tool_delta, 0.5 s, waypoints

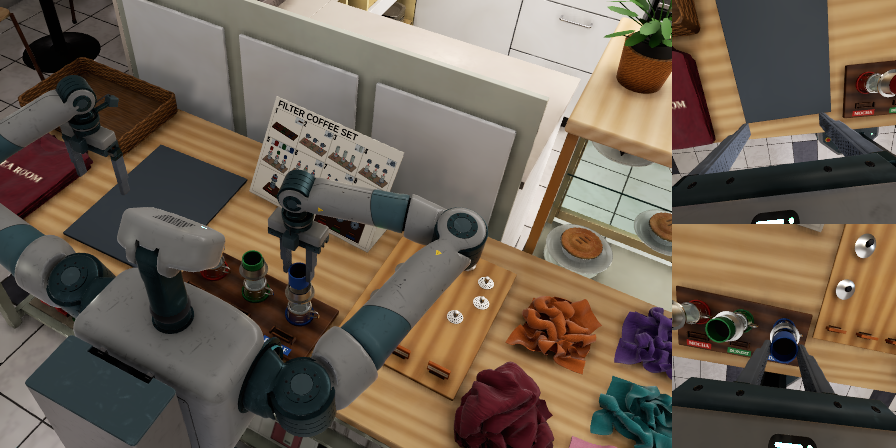R -46 1190 953, 0 100 0, 89 0 -45, 49. L -551 1145 1199, 0 100 0, 89 0 -46, 128. Base. Camera 1381, 3 73 68, 100 -3 0

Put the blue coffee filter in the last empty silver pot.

R499500521500501500497 L500500500 B500500500
